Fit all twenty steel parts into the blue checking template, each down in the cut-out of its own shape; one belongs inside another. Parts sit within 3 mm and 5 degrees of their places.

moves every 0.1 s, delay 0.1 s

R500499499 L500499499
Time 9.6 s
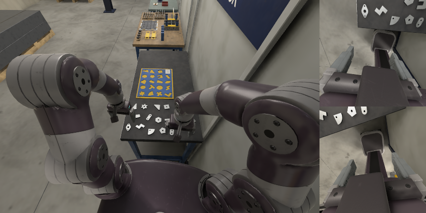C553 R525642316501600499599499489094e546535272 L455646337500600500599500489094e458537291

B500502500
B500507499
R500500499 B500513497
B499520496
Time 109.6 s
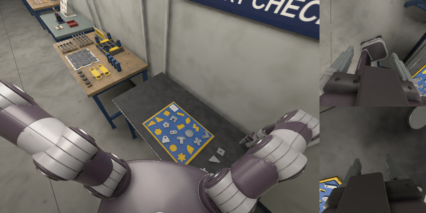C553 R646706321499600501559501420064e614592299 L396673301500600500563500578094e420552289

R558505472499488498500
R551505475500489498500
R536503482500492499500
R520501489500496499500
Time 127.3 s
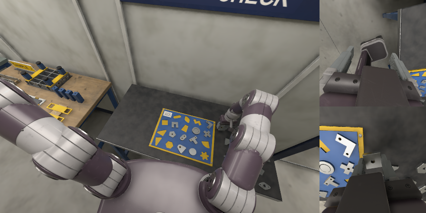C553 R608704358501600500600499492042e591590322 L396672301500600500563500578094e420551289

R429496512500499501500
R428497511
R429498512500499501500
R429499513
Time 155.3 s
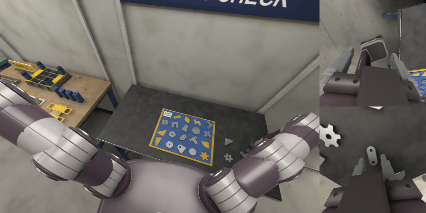C553 R643712313500600500569500573040e619590297 L396673301500600500563500578094e420552289

R499513499
R500507500
hold
hold
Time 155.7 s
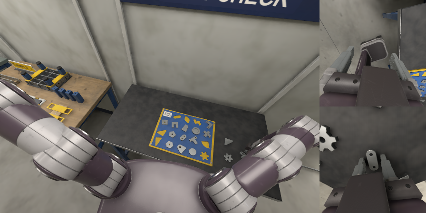C553 R643717313500600500569500572040e619595298 L396673301500600500563500578094e420552289

R499499499500500500474
hold
hold
R500499499
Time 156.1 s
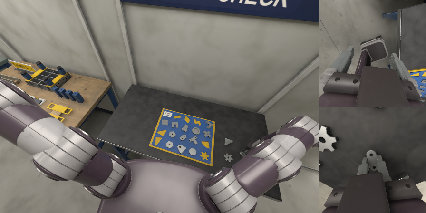C553 R643717313500600500569500572023e620596298 L396673301500600500563500578094e420552289

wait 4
R499499500
hold
hold
R499499499
hold
R499498499
R499493499
R499488500
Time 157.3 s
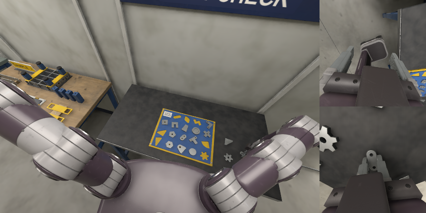C553 R642716313500600500569500572023e619595298 L396673301500600500563500578094e420552289

R498482501500499500500
R494478504500498500500
R480478513500495500500
R466481523500491500500
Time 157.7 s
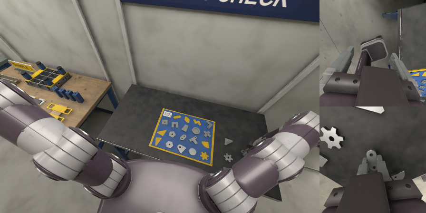C553 R640709314500600500568500574023e617589298 L396673301500600500563500578094e420552289

R453487531500488500500
R445492537500486501500
R441495540500484501500
R441497540500484501500
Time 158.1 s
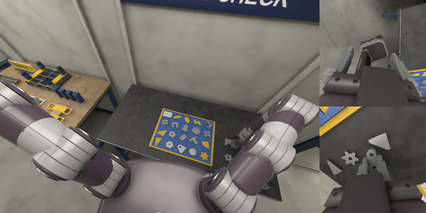C553 R621704328500600500553500585023e606582308 L396673301500600500563500578094e420552289

R441497539500485501500
R441498539501485501500
R441499539501484501500
R441499539500484501500
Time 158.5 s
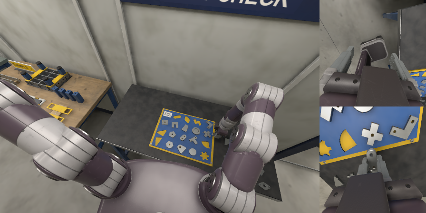C553 R596703344501600500533500594023e588581321 L396673301500600500563500578094e421552288

R441500540500485501500
R441500540501485501500
R441501539501484501500
R442502539501484501500
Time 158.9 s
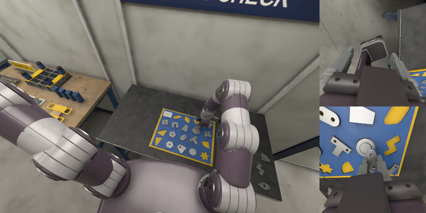C553 R572704360501600499511501599023e568584329 L396673301500600500563500578094e421552288

R442503540501485501500
R442503539501485501500
R446502537501486501500
R452502532501487501500
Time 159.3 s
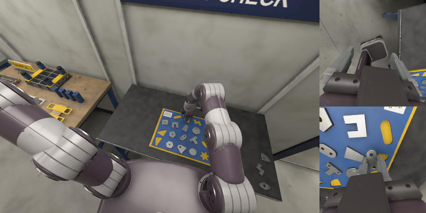C553 R547705377501600499489501599023e551592333 L396673301500600500563500578094e421552288

R466502522501491501500
R482501511501495501500
R493500504
hold
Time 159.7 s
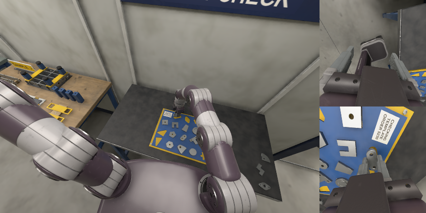C553 R535706385500600500478500597023e543601335 L396673301500600500563500578094e421552288

hold
hold
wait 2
R502499500
hold
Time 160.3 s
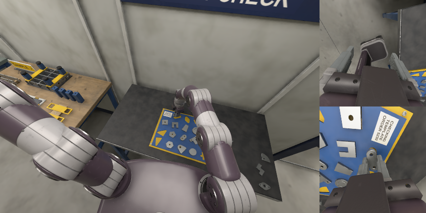C553 R535706385500600500478500597023e542601335 L396673301500600500563500578094e421552288

hold
hold
R505505499
R508512500
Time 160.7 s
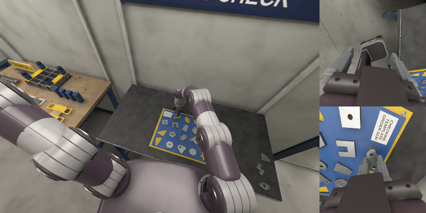C553 R535706385500600500478500597023e542601335 L396673301500600500563500578094e421552288

R507515499
R503513499
R501509499
R501505499
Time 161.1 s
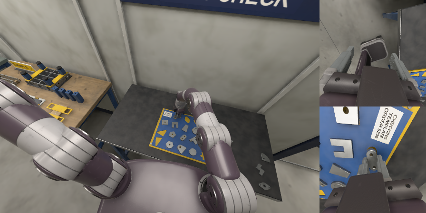C553 R537712385500600500478500597023e544607335 L396673301500600500563500578094e421552288

R501503499
R501503499
R501502499
R500501499
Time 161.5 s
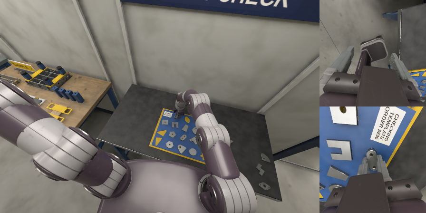C553 R537714386500600500478500597023e544609336 L396673301500600500563500578094e421552288

hold
hold
hold
hold
R501499499500500500510
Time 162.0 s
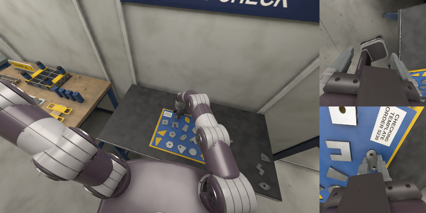C553 R537715386500600500478500597023e544610336 L396673301500600500563500578094e421552288

hold
hold
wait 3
R501496499
R501491498
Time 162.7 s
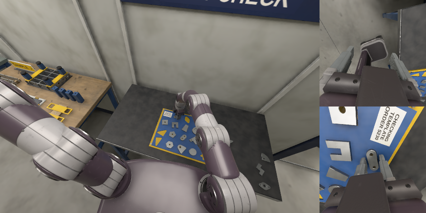C553 R537715386500600500478500597033e544610336 L396673301500600500563500578094e421552288

R503486497500502500500
R507482495500504500500
R519483485500511500500
R532486475500519500527
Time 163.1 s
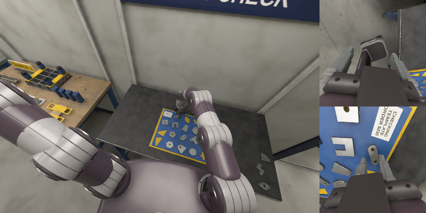C553 R539709384500600500482500598033e545604335 L396673301500600500563500578094e421552288

R544490466500527500500
R551494460499531500500
R554497457499533500500
R554498457499533500500
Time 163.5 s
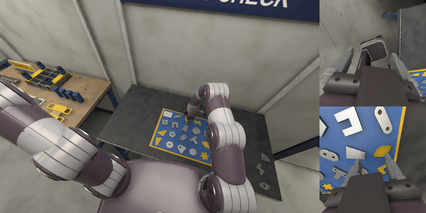C553 R558706370500600500522500598060e555591333 L396673301500600500563500578094e421552288

R554498457500533500500
R555498457500534500500
R555499457499534500500
R555499457499533500500
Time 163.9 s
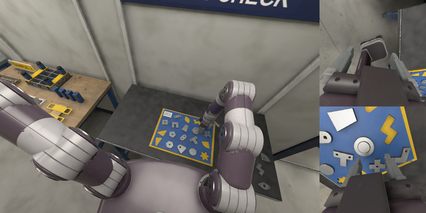C553 R580705353499600501565500576060e571584328 L396673301500600500563500578094e421552288

R555500456499533499500
R554500456499534499500
R554501457500534499500
R554501457500533500500
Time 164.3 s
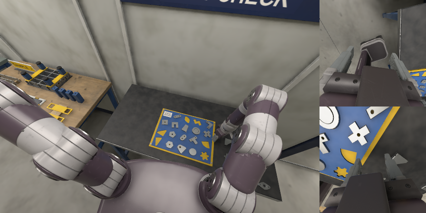C553 R603705335500600500593500536060e590581319 L396673301500600500563500578094e421552288

R555502457499533500500
R555502456499534499500
R554503456499534499500
R554503456500533499500
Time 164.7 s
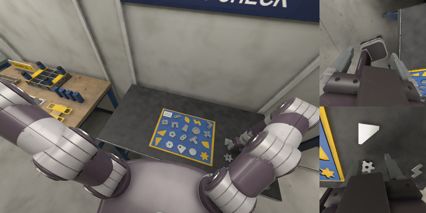C553 R625706318500600500599501488060e607582305 L396673301500600500563500578094e420552289

R554503457500533499500
R554503457499533499500e530511466 Le501500500
R551503459499531500500
R545504464500528500500
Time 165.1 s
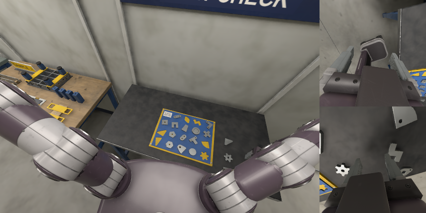C553 R648708301500600500582500443060e620587290 L396674301500600500563500578094e421553289

R531503475500520499500
R517500486499511499500
R507499494499504499500
hold
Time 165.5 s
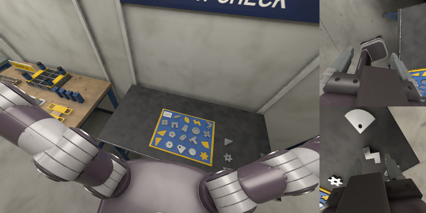C553 R659709292499600500566500425060e626592282 L396674302500600500563500578094e420553289

hold
hold
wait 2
R499500500
R498500501
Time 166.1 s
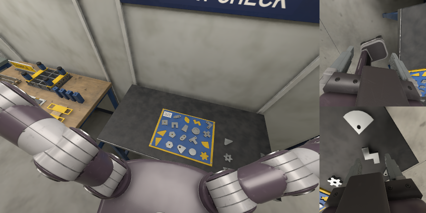C553 R659709292500600500566500425060e626592281 L396674302500600500563500578094e420553289

hold
hold
hold
R498505499
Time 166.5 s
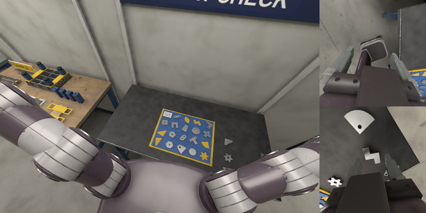C553 R659709292500600500566500425060e626592281 L396674301500600500563500578094e420553289

R497511500
R497516500500499500500
R498517500
R499513500
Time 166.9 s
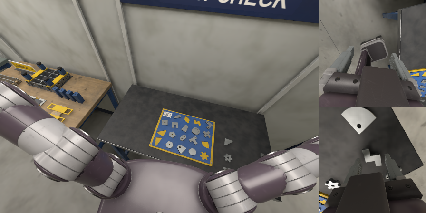C553 R658715292500600500567500426060e627595282 L396674302500600500563500578094e420553289

R500507500
hold
hold
R500499499500500499474
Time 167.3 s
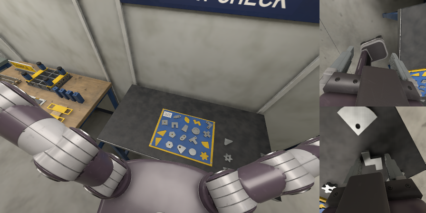C553 R658718292500600500567500426060e627599282 L396674301500600500563500578094e420553289

hold
R499499500
hold
hold
hold
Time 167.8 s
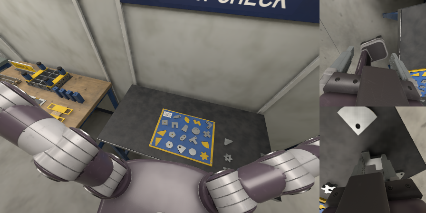C553 R658718292501600500567499426044e627599282 L396674301500600500563500578094e420553289

R500494499
R499488500
R498481502
R494477505500498500500
R483478516500494501500
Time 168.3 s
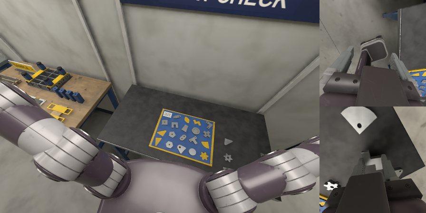C553 R658714293501600500567499426044e626595282 L396674302500600500563500578094e420553289

R470481530500489501500
R459487542500485500500
R452492548500483500500
R449495551500482501500
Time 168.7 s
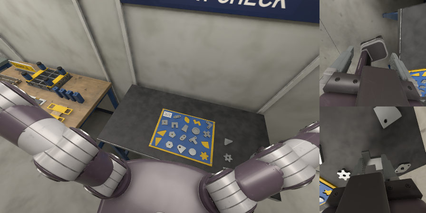C553 R647706304501600500577499436044e620586291 L396674302500600500563500578094e420553289

R448496551501481501500
R448497551501481501500
R448498551501481501500
R448499552501481501500
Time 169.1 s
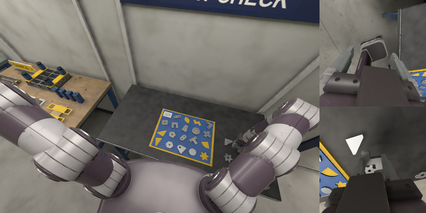C553 R625705325501600500591499459044e606583307 L396674301500600500563500578094e421553288

R449500552501481501500
R449500551500481501500
R448501551500481501500
R448502551501481501500
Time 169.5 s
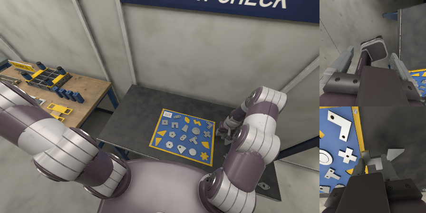C553 R604705346501600499599499485044e590584321 L396674301500600500563500578094e421553288

R450503551501482501500
R452503548501483501500
R457503542501484500500
R470502529501489500500
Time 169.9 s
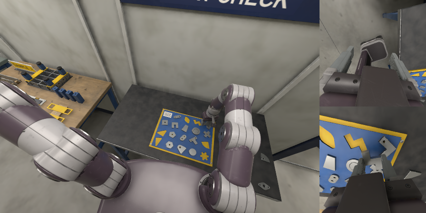C553 R583706367500600499599500511044e573591330 L396674301500600500563500578094e421553288

R484501516501494501500
R494500506501497501500
hold
hold
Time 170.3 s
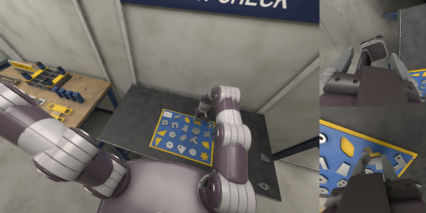C553 R574707375500600500597500522044e567595333 L396674301500600500563500578094e421553288

hold
hold
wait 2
R502498498
hold
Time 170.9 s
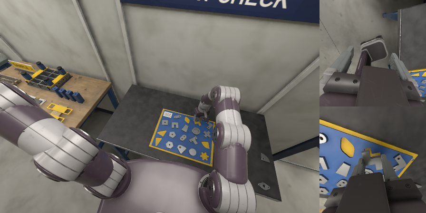C553 R574707376500600500597500523044e567595333 L396674301500600500563500578094e421553288

R501499499
hold
hold
R501505496
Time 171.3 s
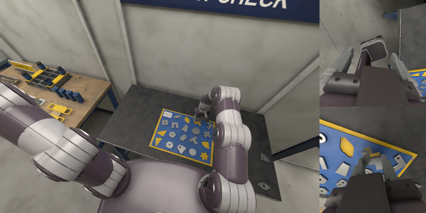C553 R575707375500600500597500523044e567595333 L396674301500600500563500578094e421553288

R501511494
R501514494
R501513496
R501510498
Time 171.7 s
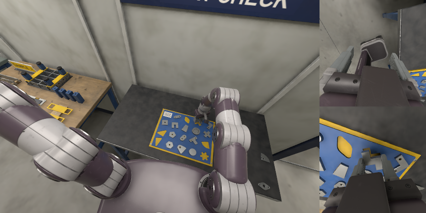C553 R575711374500600500597500523044e568598333 L396674301500600500563500578094e421553288

R500505499
R500503499
R500503499
R501502499
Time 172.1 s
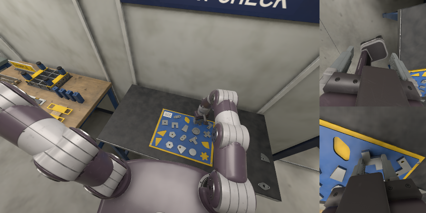C553 R575715374500600500597500523044e568601334 L396674301500600500563500578094e421553288

R501501499
hold
hold
R500499499500500500510
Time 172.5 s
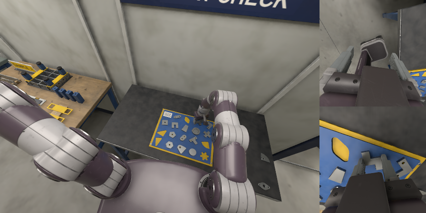C553 R575716374500600500597500523044e568602334 L396674301500600500563500578094e421553288

hold
hold
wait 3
R500496499
R501491498
